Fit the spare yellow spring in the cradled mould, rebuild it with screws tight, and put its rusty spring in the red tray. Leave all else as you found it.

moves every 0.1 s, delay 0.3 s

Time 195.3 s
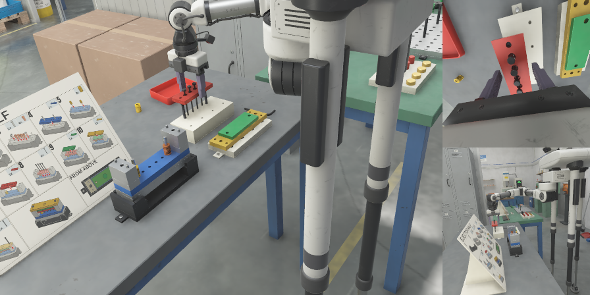C534 R465651544500600500580500440064e555587535

R495471466
R492487450499500500490
R491496444
R491499443500500500495
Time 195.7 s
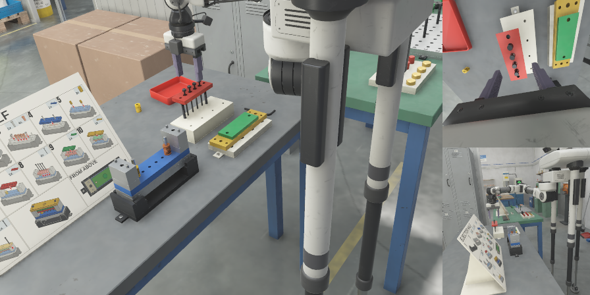C534 R465637542499600500580501439064e555580535

R492500442
R492500442500500499496
R491500442
R491500442499500500495
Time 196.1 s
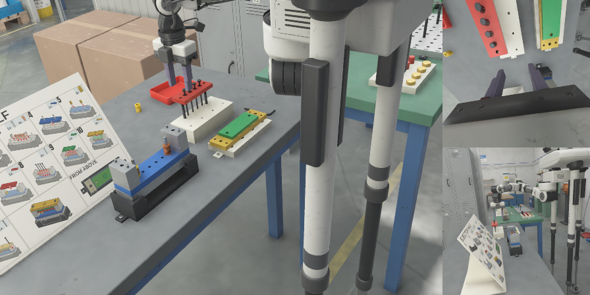C534 R461634520499600500580501440049e550576535

R491500442e461496500
R492504445499500500496
R492511450
R494517464
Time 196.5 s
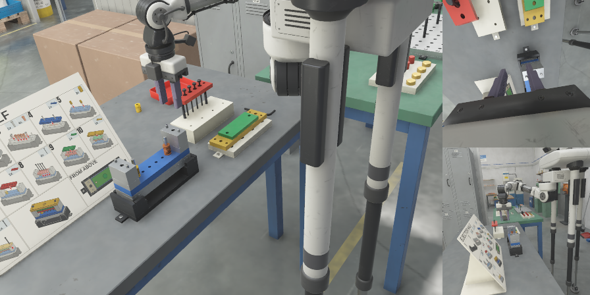C534 R457634497500600500580500439040e538572536

R497520482
R500517495
R500509500
hold
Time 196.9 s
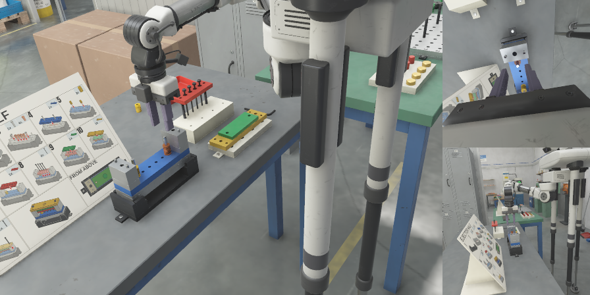C534 R453638477500600500580500439036e521571536

hold
R500500501
hold
R500501500
R500508500
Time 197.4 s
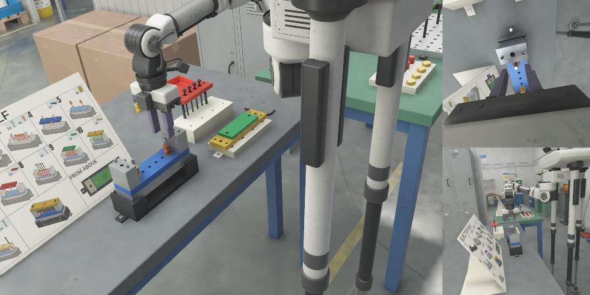C534 R453642476500600499580499439036e519573536

R500516500
R500524501501500501500
R500528500
R500524500500500500500
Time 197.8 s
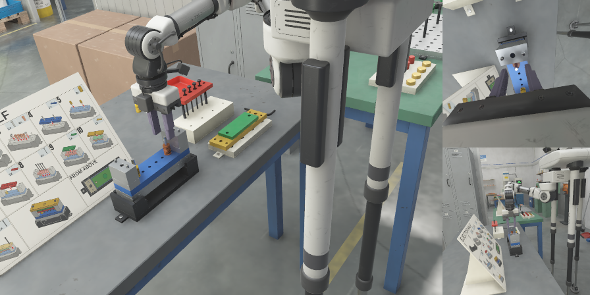C534 R453644476500600500580500439036e519574536

R500516500
R500507500
hold
hold
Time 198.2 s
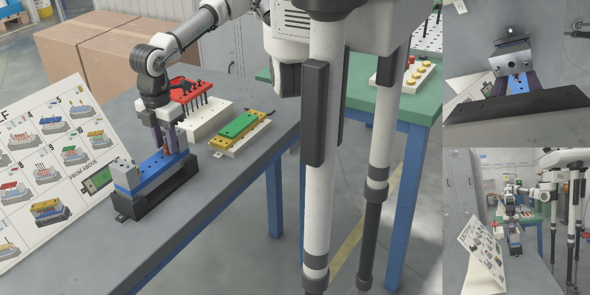C534 R453654476500600500580500439036e518578537

R500500500500500500464
hold
hold
hold
hold
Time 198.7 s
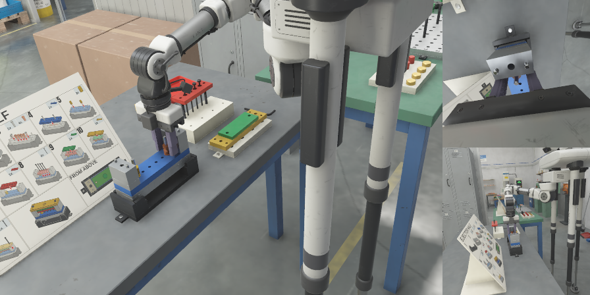C534 R453655476500600500580500439036e517579537

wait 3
R500492501
R500482500
R500467500
R500455500
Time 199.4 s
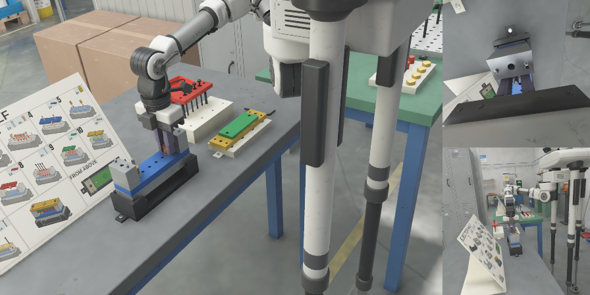C534 R453655476500600500580500439017e517579537

R501447500
R501444500
R500444500
R500445502
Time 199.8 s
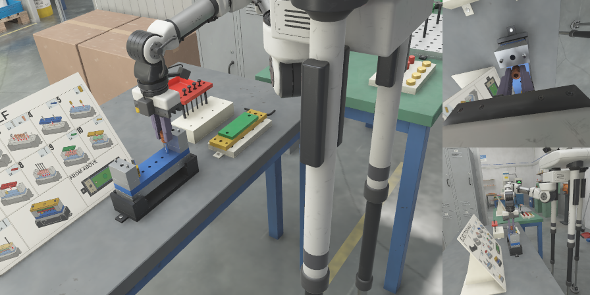C534 R453643476500600500579500439017e520573536

R499447510
R498453520
R496469535
R495487547
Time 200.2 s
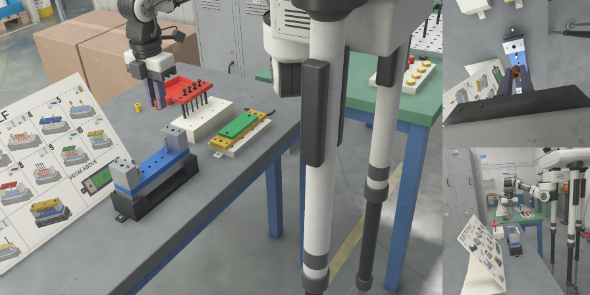C534 R453620476500600500580500439017e523563533

R494502554
R495510555
R495514555
R494514554
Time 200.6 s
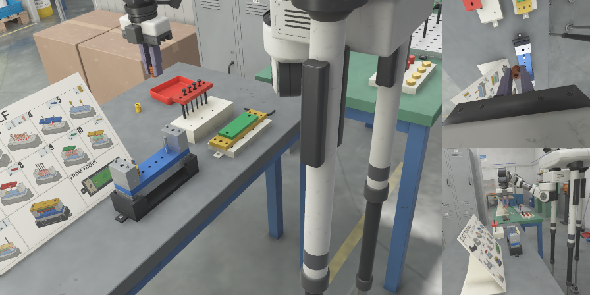C534 R452607489500600500580500439017e530562533

R494514554
R495514554
R495514554
R495513554
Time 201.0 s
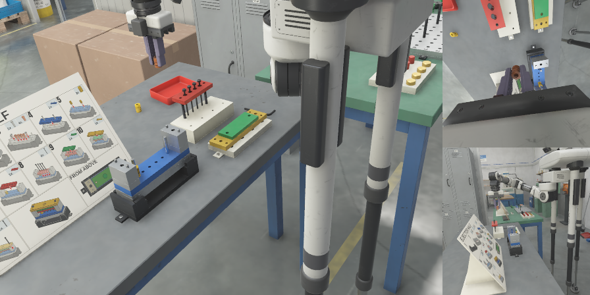C534 R450611511500600499580500439017e536569535

R494513554
R494513554
R494514554
R494514554
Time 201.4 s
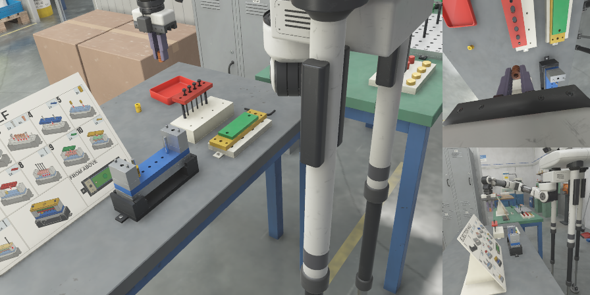C534 R449617533500600499579500439017e538574537

R494514554
R493514553
R493514553
R493515553
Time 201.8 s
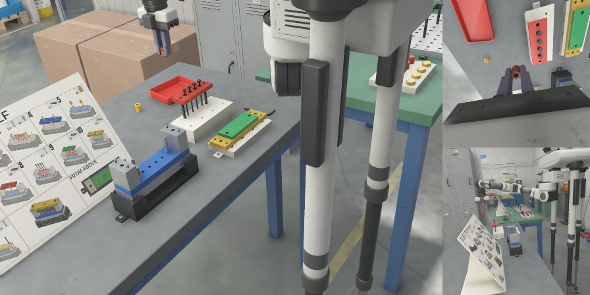C534 R448623556500600500580500439017e535578538

R494521550
R494529544
R495541532
R496549520
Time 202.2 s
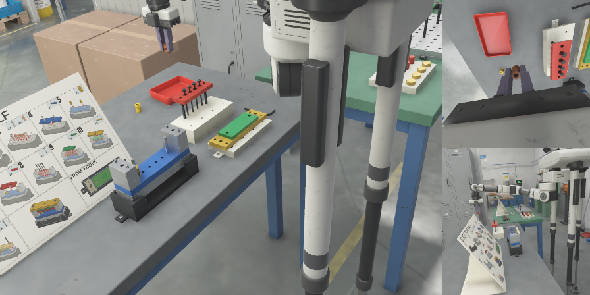C534 R447628577500600500580500439017e527581538

R498553509
R498550503
R499539500
R499526500
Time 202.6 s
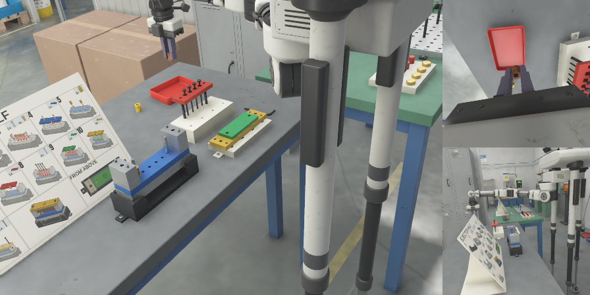C534 R446644592500600500580500439017e519589538

R499512500
hold
hold
R500500500
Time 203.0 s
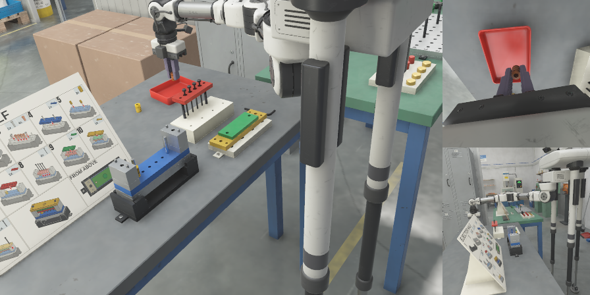C534 R445660592500600501580500439017e518597538

R500501500
R500508500499500500500
R500516500
R500525500
R500529500
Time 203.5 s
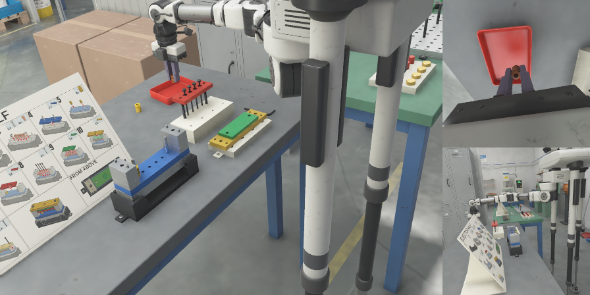C534 R445661592500600501580500439017e518598538

R500524499
R500514499
R500506500
hold
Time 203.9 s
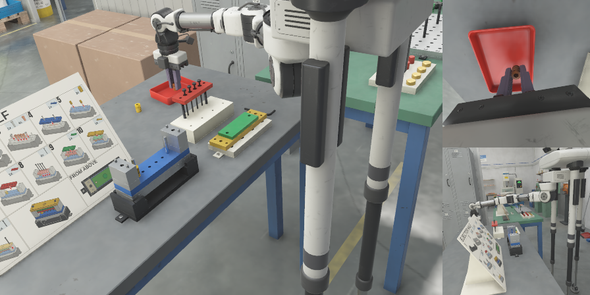C534 R445670592500600500580500439017e517602538

hold
hold
R500501500500500500513
hold
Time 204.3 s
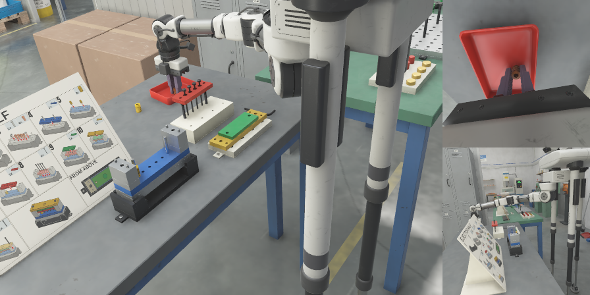C534 R445674592500600500580500440017e516604537

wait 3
R500499500
R500495500
R500488500
R497477498
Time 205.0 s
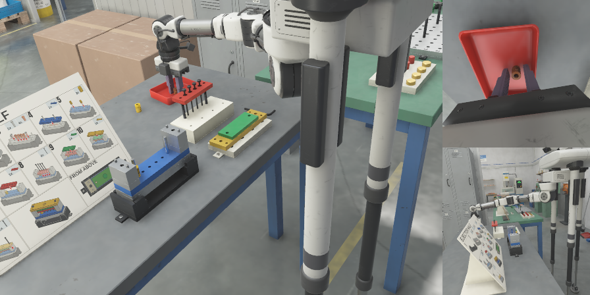C534 R445674592500600500580500440030e516604537

R493466494
R483467486
R470481476
R460495468500500500504
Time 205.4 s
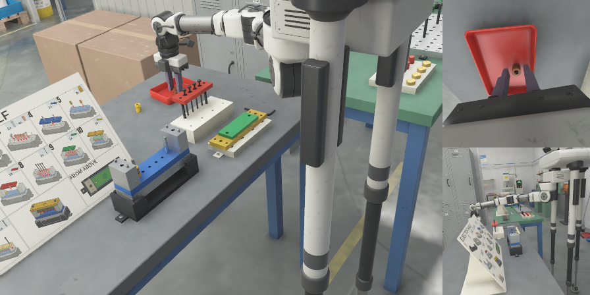C534 R445670592500600500580500439030e517602538

R457501466
R458502467500500500509
R459502468
R467505474
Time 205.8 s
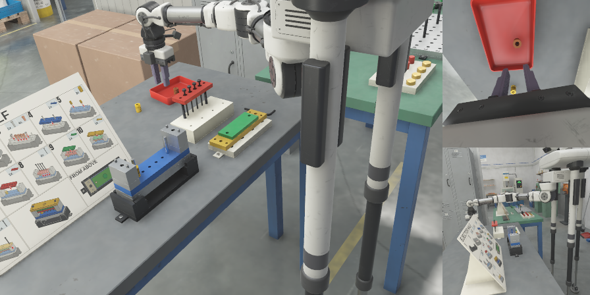C534 R434661584500600500580500439030e511597537

R480510485
R493511495
R499506499
hold
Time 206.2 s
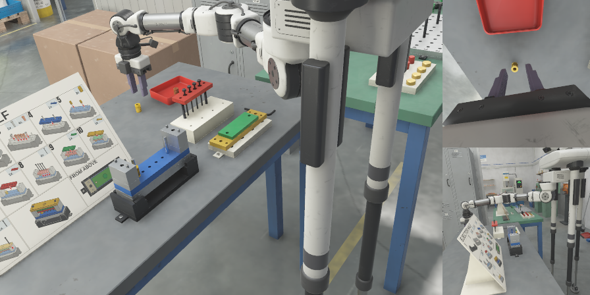C534 R417662572500600500580500440039e499598533

hold
hold
R500506502
R499513503
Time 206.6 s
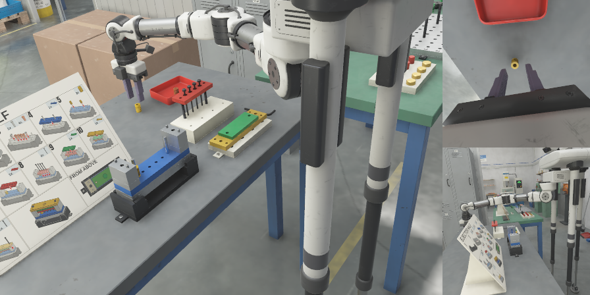C534 R415665570500600500580500439039e497599533

R499520502
R499523501
R500519501
R500513500
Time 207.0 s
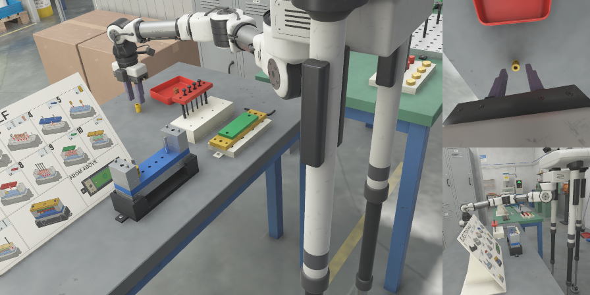C534 R415668571500600500580500439039e497600532

R500506500
hold
hold
R500500500500500500461
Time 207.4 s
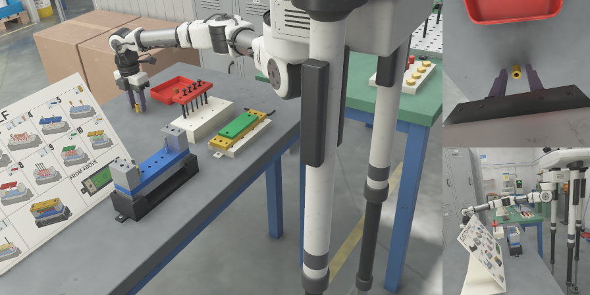C534 R415675571500600500580500439039e496604531

hold
hold
hold
hold
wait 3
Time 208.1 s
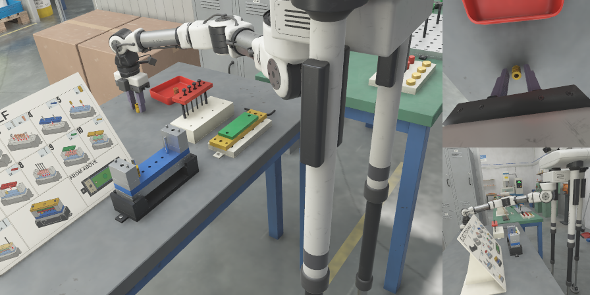C534 R415675571500600500580500439025e496604531

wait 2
R500491500
R500481500
R500464501
R500452500
R500443500e501474502
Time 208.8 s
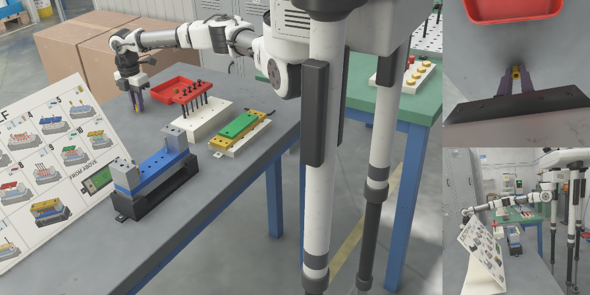C534 R415674571500600500580500439017e496604532

R501442498e502475501
R503443494
R506446486
R511452475
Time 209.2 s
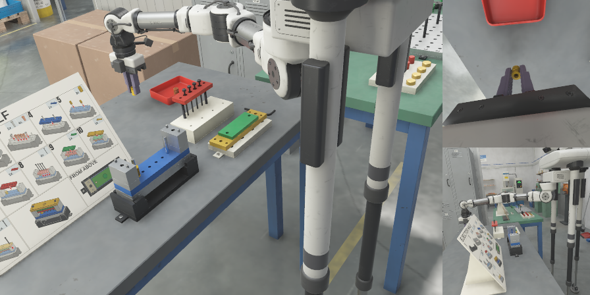C534 R415656571500600500580500439017e497595533

R515460465
R519471457
R521479452
R523484449
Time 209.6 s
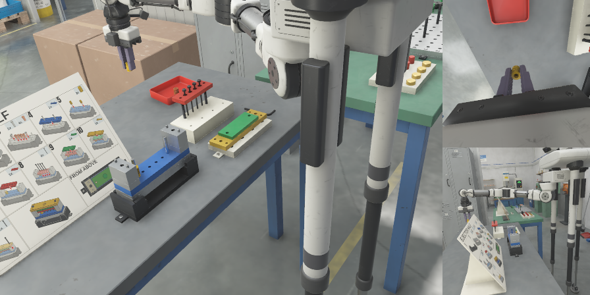C534 R417634566499600500580501439017e502585534

R523484448
R522484448
R522484448
R522484448e517479498
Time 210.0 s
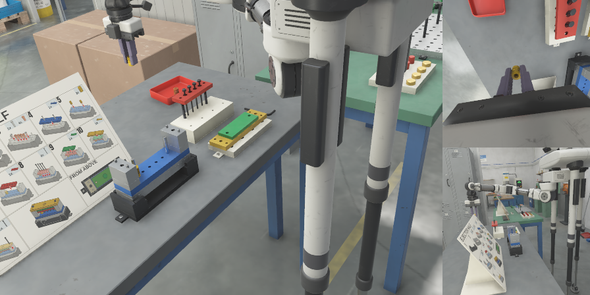C534 R425624547499600501580501439017e514579536

R522485448e515474496
R522485448
R522485448
R522484448
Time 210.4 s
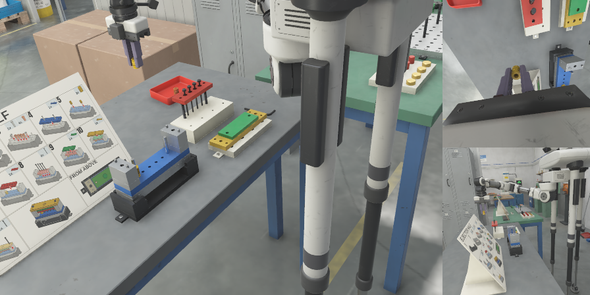C534 R433618526499600500580501439017e522574536

R522484448500500499500
R522486447e496492497
R522490448e493496498
R520506452
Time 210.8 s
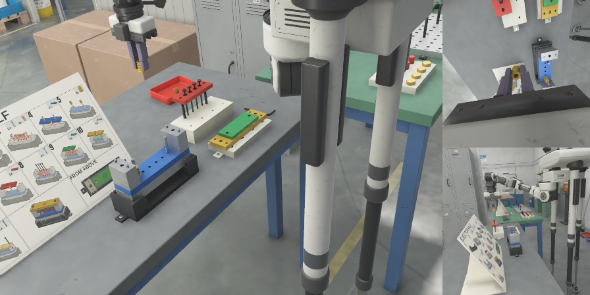C534 R441611504500600500579500439017e526566535

R517523458
R511541472
R505552487
R501557496
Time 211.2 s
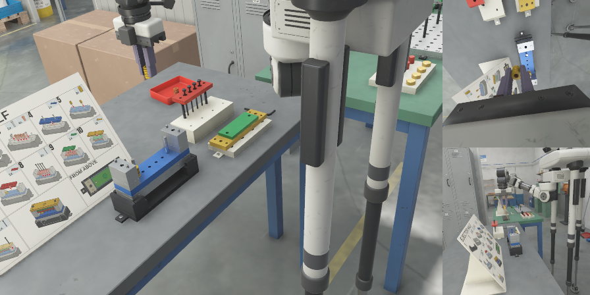C534 R450608484500600501579500439017e523563533

R500554499
R500541500500500501500
R500527500
R500513500
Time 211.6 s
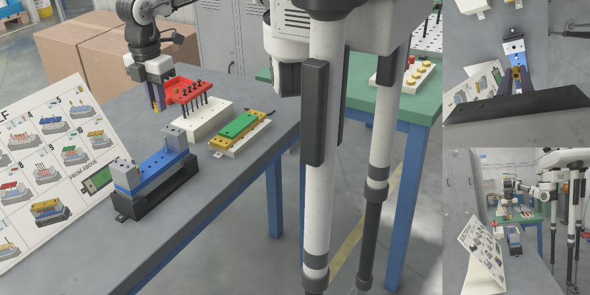C534 R452628476501600500579499439017e520569535

hold
hold
hold
hold
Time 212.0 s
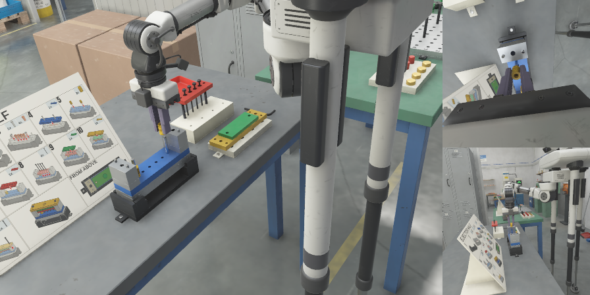C534 R452640476500600500579500439017e519575536

R500500500
R500502500
R501504500
R501505500
R500505500
R500505500
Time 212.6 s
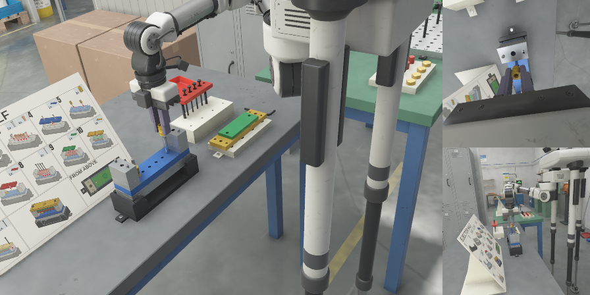C534 R452641476500600500579500439017e519575536

R500505500
R500505500
R500505500
hold
